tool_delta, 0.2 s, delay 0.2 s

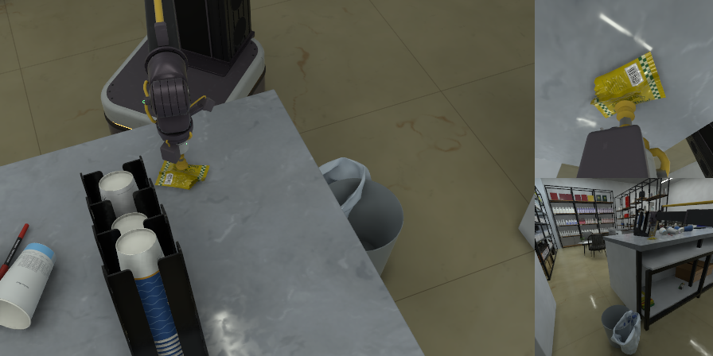R -194 1090 915, 0 100 0, -91 0 41, 0. Camera 2021, -1 78 63, 100 2 0

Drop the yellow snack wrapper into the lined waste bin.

R500500512
